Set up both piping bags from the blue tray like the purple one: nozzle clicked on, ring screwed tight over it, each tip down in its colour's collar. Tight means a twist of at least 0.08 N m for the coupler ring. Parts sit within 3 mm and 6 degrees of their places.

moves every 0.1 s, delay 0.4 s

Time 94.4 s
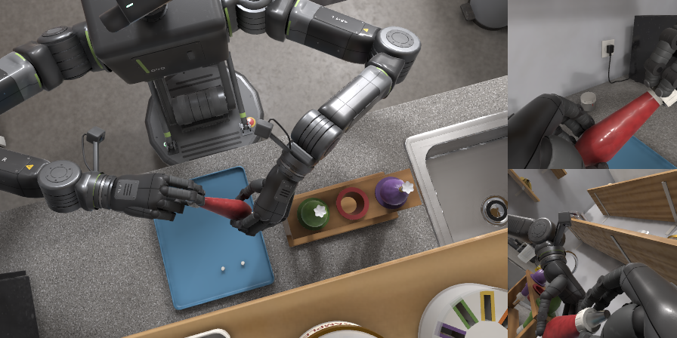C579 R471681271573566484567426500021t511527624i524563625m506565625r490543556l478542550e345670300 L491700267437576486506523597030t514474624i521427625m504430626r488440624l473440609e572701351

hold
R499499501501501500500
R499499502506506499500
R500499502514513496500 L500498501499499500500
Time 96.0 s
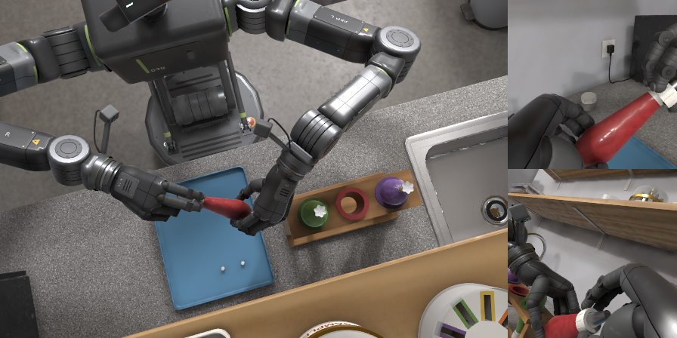C579 R471681271574566484555428458021t512527624i524562625m506565625r490543556l478542550e347658308 L491700267437576486506523597030t514474623i521427625m504430626r487440624l473440609e572701351

R500499502t504512497i499498499
Rt502505499i500499500m500496499
R500499502501501500500t500499500i500501500m500501500
R499498501501501499500i500501500 L500498501499501501500
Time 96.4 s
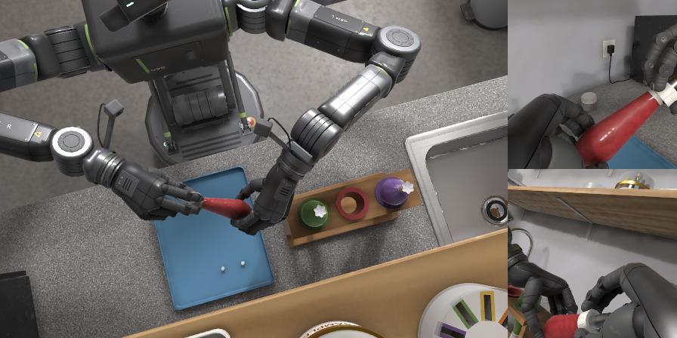C579 R471681271573566484551431448020t517528624i523561624m506565625r490543556l478542550e348656310 L491700267437576485506524597030t515473623i521426625m504430626r488440624l473440609e572701351

R496495504499505498500t500498500i500502500m500501500e496502502
R491490506498508497500t500498500i500503500m500502500e493502506
R482483508500509498500t500496500i500504500m500504500e488497518
R476479507503507500500t499495500i500509501m500507500r500498504l500498504e484495526 L499498502
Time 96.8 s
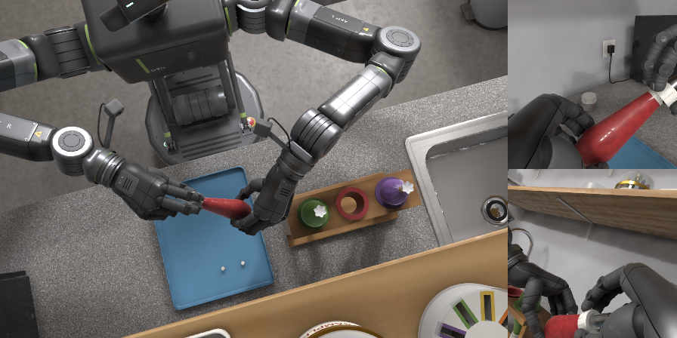C579 R471681271573566484550431448022t517526624i523561624m506567626r490543556l478542550e348655310 L491700267437576485506524597030t515473623i521426625m504430626r488440624l473440609e572701351

R477481505503502501500i500508501m500505500r500499504l500499503e484499523
R482486502501497501500r500498507l501498505e485507512
R485489500500494502500t499499500i500503500r500500504l501499502e485512504
R486489500500493502500r500500503l500500502e486513502 L500498500500500498500
